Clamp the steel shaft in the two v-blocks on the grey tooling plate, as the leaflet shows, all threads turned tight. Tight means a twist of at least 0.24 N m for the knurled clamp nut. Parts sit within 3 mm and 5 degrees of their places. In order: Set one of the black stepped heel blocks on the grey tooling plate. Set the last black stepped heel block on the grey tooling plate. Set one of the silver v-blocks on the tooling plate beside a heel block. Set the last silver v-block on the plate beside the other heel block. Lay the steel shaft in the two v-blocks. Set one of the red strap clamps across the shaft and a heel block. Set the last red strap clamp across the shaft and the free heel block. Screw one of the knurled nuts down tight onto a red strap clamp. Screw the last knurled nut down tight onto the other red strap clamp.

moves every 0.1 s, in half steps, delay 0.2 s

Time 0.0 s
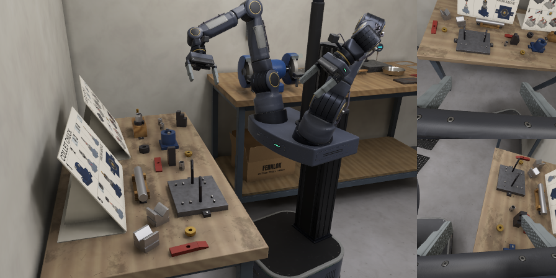C524 R494600634519567428414476455110e548535713 L580585554427568494481488597110e655545629

hold
R500494500 L500494500
R500480500e500482500 L500480500e500482500
R502462499e500464500 L502464499e500464500
R503452501e503456501 L503452501e500456500
R503450501e503458501 L503450501e500458500
R500454500e501458502 L500454500e500458500
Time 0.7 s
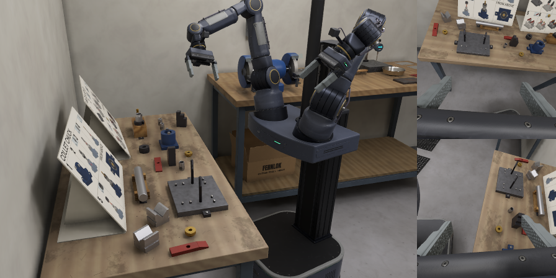C524 R494593634519567428414476455110e548529713 L580578554427568494481488597110e655539629

R500466500e497458499 L500466500e500458500
R500482500e497468497 L500482500e500470500
hold
hold
hold
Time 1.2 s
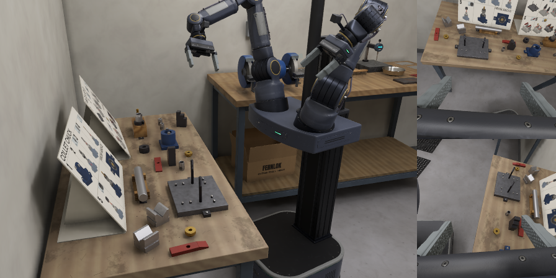C524 R494586634519567428414476455110e548521713 L580570554427568494481488597110e655531629

R501498502
hold
B501504496
B504514487
B507526475
B510537463
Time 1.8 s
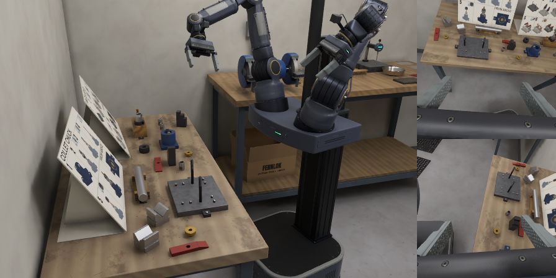C524 R494586634519567428414476456110e548521712 L579570554427568494481488597110e655531628

B513546453
L501500497 B516554446
B518558442
B519561439
B519560440
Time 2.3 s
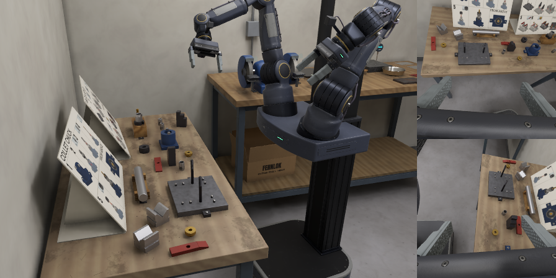C524 R497586629508567426408476469110e561521698 L569570536427568505495488599110e654531599

B518558442
B516552447
B513545455
B510536465
B507525476
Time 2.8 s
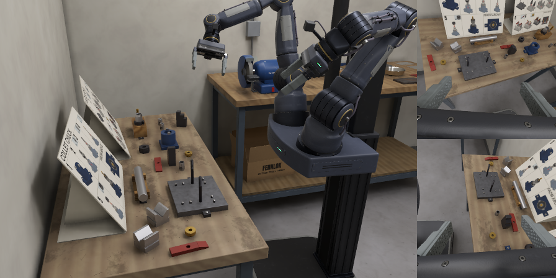C524 R498586619490567426403476491110e578521670 L547570512430568522519488597110e644531551

B503512488
hold
hold
hold
hold
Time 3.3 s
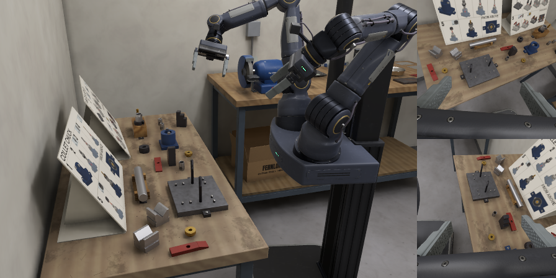C524 R498586617486567427403476497110e581521665 L540570507432568526525488596110e641531543

hold
hold
hold
R493508511502508499460
R487520524504518499460
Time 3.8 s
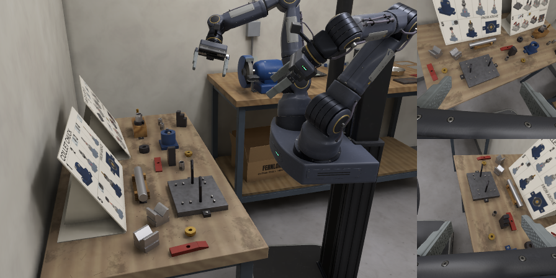C524 R498586617486567427403476497110e581521665 L541570508431568526525488596110e641531543

R479530535507526495460
R475536543509530495500
R472538546511532496460
R475538547515534495464
R478536544516534492500
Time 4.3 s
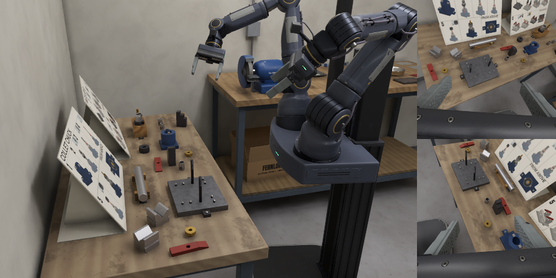C524 R492594627472572437404479519073e581521665 L541570508431568526525488596110e641531543

R480534544514532491500
R480536545516532490500
R482538545516532490500
R483536542513532489500
R486536543513532489500
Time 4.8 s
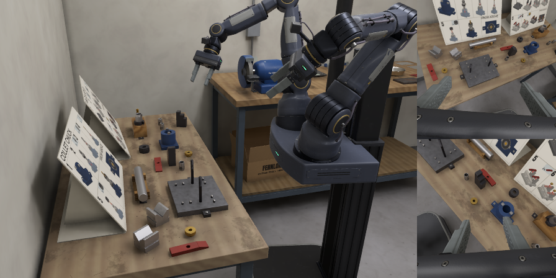C524 R487604639463583458412483545052e579521664 L541570508431568526525488596110e641531543

R488536543513532489500
R489538545509534488500
R489540546505536490500
R489540545503534490500
R489542546502536493500
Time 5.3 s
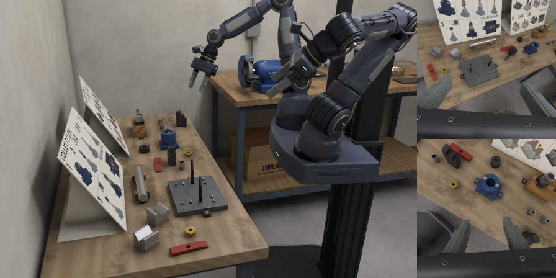C524 R483614650462589476427487567052e573521662 L541570508431568526525488596110e641531543

R490542548499536496500
R489542546494536500500
R489542546492536503500
R489540545492534507500
R487540545493534509500
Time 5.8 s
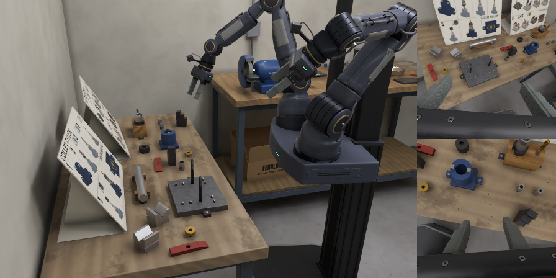C524 R480626663460591487453492588052e564523660 L541570508431568526525488596110e641531543

R487538547493534511500
R487538545493534511500
R487540547493536511500
R487540547495534508500
R487538547494534506500
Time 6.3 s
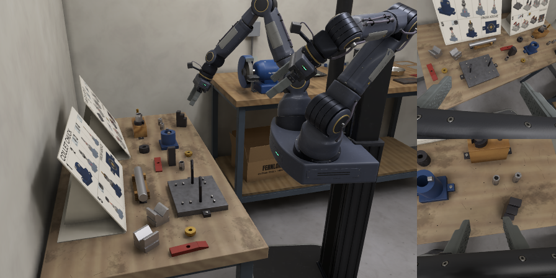C524 R476638677448585497487496599052e555528666 L541570508431568526525488596110e641531543

R487536545496534506500
R490530536497528503500
R494520524498518501500
R498508513
hold
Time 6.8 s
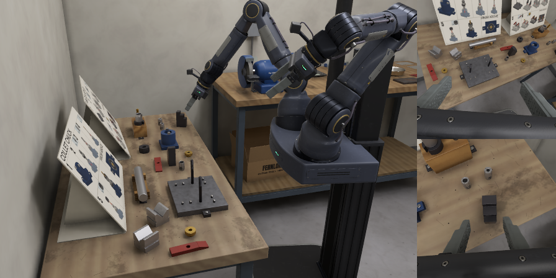C524 R472647688446584508514500599052e548534672 L541570508431568526525488596110e641531543

R502498499500500500500
hold
R497502499
R487518498
R475536501502502499500
R465548504
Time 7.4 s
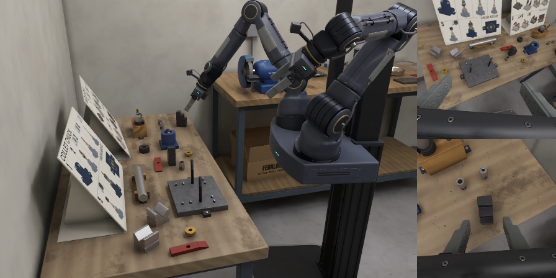C524 R472648688446584508515500599052e548535672 L541570508431568526525488596110e641531543

R463550503
R469544503
R480532503
R490518502
hold
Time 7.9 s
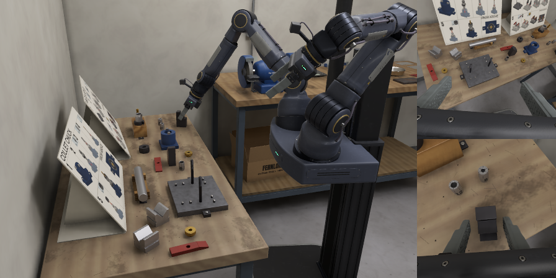C524 R463661689447584509516500599052e536547676 L540570508431568526525488596110e641531543

hold
hold
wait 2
R504496499
hold
hold
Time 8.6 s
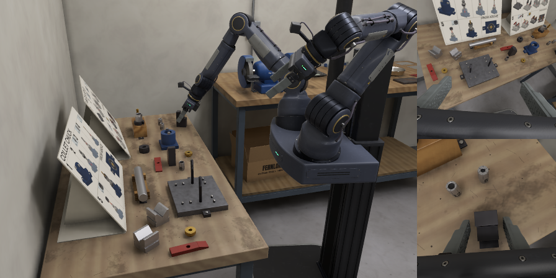C524 R462662689446584509516500599052e536547677 L541570508431568526525488596110e641531543

hold
R502498499500500500460
R502498499500500500460
R502498499500500500460
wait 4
R502498499500500500460
R502498499500500500470
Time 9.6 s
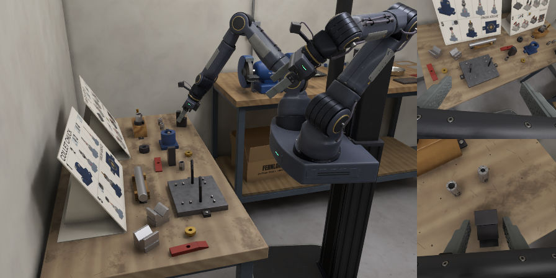C524 R462662689446584509516500599037e536547676 L541570508431568526525488596110e641531543

hold
R501486496501500502500
R497460492500500506500
R493430481503500514500
R491408465503498520500
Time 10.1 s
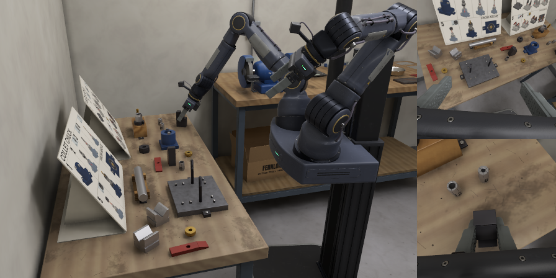C524 R462661689446584509516500599028e536547676 L540570508431568526525488596110e641531543

R487402447504496524500
R485410435504494524500
R485430418502492523500
R489446404500492519500e510486488
R493466398502492510500e492488471
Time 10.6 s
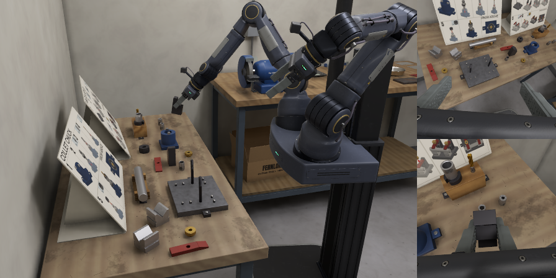C524 R458637673429570509512500599028e550536677 L541570508431568526525488596110e641531543

R496480389500490506500e482494468
R503492390499492503500
R505494392500492500500
R508496387499490498500
R511496390501490496500
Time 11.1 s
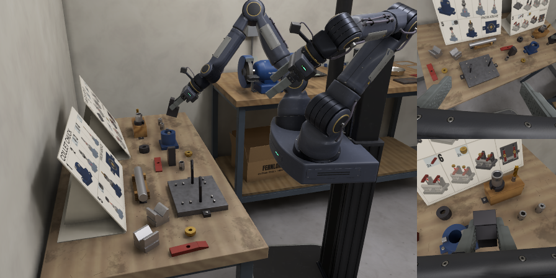C524 R457633647425566504506500600028e546535670 L540570508431568526525488596110e641531543

R514496391500490494500
R514496391500492494500
R515496390499492492500
R518496391501490491500
R520496391500490489500
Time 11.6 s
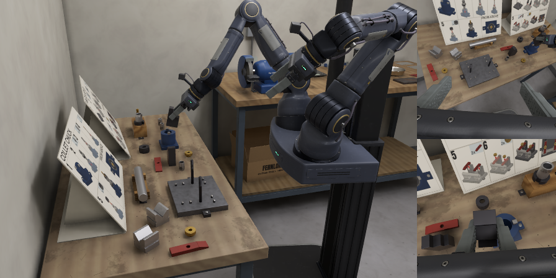C524 R459634617429571498497500600028e539534656 L540570508431568526525488596110e641531543

R520496391500492489500
R519496393499492492500
R521496393499490492500
R521496393501490491500
R519496393502492493500
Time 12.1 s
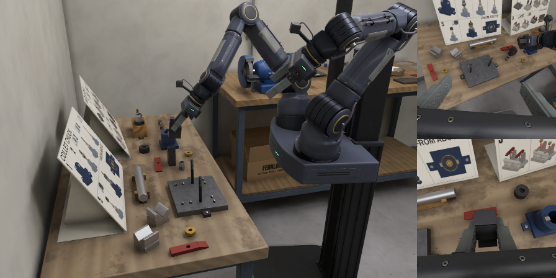C524 R464634584438578493488500599028e533537638 L540570507431568526525488596110e641531543

R519496393500492494500
R518496391500490494500
R516502392501490496500
R515510395501492496500
R514528403499492498500
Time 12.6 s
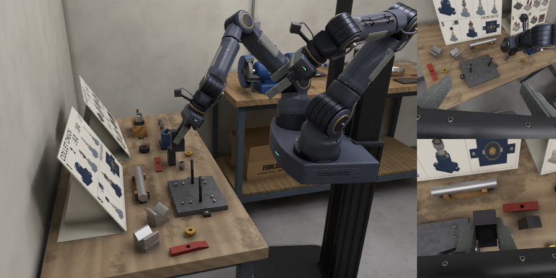C524 R467635557444582490481499598028e528542625 L541570507431568526525488596110e641531543

R509552426499494498500
R508562450499496498500
R504554477
R502534495499498503500
hold
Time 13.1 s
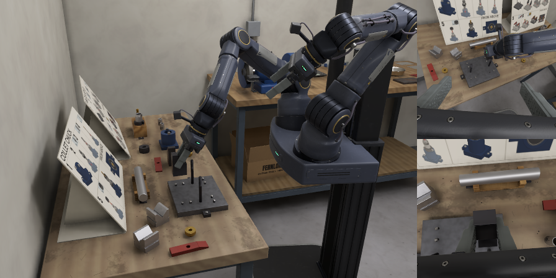C524 R470648536448584487475500597028e523556607 L540570507431568526525488596110e641531543

R503496503
hold
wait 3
R501494504
hold
R501494504
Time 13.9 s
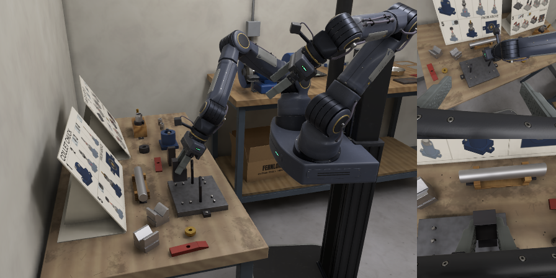C524 R470651536447584486475500597028e523558605 L541570507431568526525488596110e641531543

hold
hold
R501506504500502500500
R502516506
R501518504
R501512502500500500500
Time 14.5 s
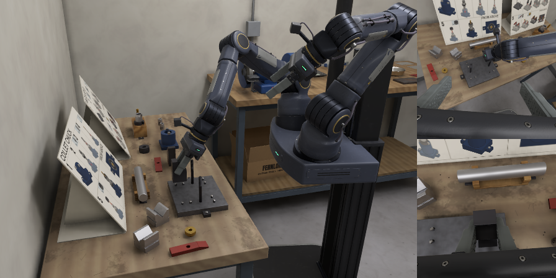C524 R469653536447584487476500597028e523559605 L541570507431568526525488596110e641531543

R501510504
R503510503
hold
R503498503500500500500
hold
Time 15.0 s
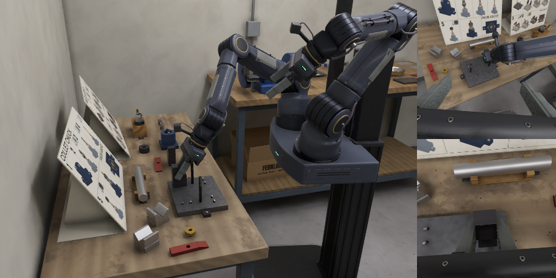C524 R469657536447584487476500597028e522561603 L541570507431568526525488596110e641531543

hold
R501502504500500500524
hold
hold
hold
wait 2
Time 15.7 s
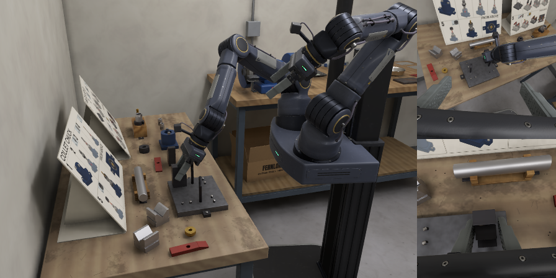C524 R469658536447584487476500597043e522561603 L541570507431568526525488596110e641531543

R510486503 L503498490498498501500
R522466507 L505498468498494501500
R528444513501496497500 L509498443496490501500
R528428524503488490500 L511498419494488502500
R519430534504480488500 L512498409494484502500
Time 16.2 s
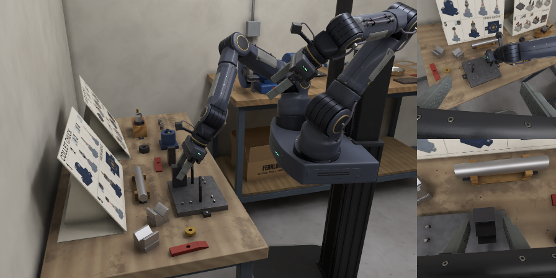C524 R471655537447584487475500597052e523559605 L541570504431568524523489597110e640530542

R504444541505474485500 L511498402494484500500
R492458543505468485500 L513498400494482500500
R487474545505464490500 L511500402492482501500
R485484548502462495500 L512498404492484501500
R484490550501462497500 L512498404494484500500
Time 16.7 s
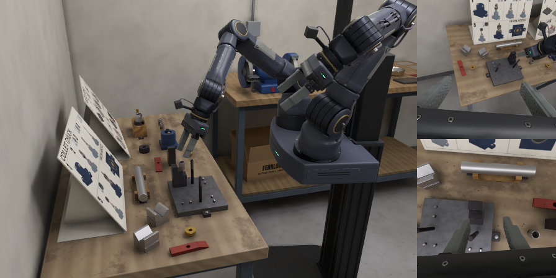C524 R474639546460590481456500590052e522551623 L543570478428568511509494599110e632525535

R484494550500462500500 L510498417494486500500
R486496550499462503500 L508498440494488500500
R486498550497462503500 L506498464
R486498550494462502500
R485500548494462502500
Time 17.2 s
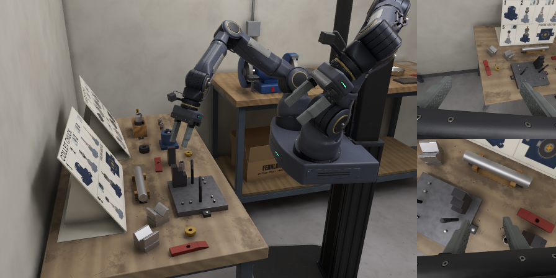C524 R470636558470590469428500569052e518554642 L545570455427568498496499600110e622522526

R485500548495462504500
R487498547493462505500
R488496549492462503500
R488500549494462500500
R487504547494462502500 L503498501
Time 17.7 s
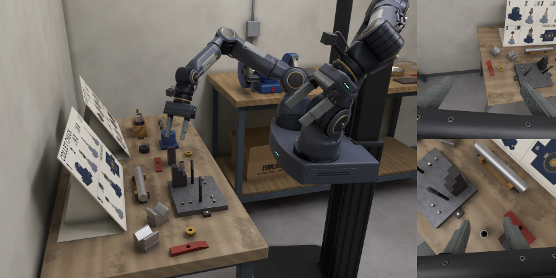C524 R465636573482587455407500536052e516566665 L546570453427568497495500600110e621522526

R487510547494462502500
R490518548496462499500
R488528549496462499500
R488536549496462501500
R490538544498468501500
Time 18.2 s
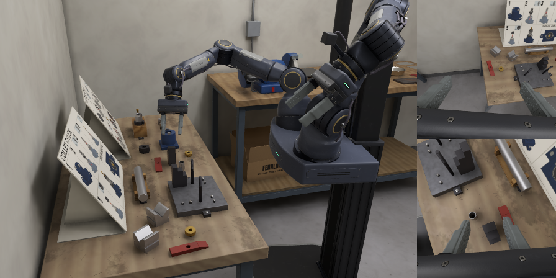C524 R462638585498585448400500505052e515578673 L546570453427568497495500600110e621522526

R495536534500476500500
R498524518500484500500
R499510509
hold
R503498501
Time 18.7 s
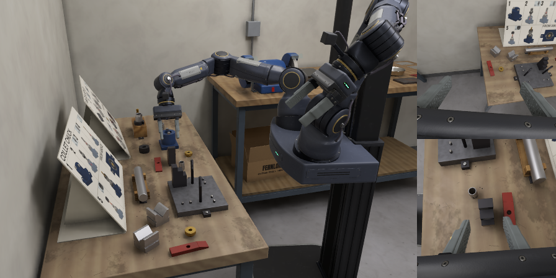C524 R459648595512584447402500479052e513590674 L546570453427568496495500600110e621522526

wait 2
L503498501
hold
L504496501
hold
L503498501
hold
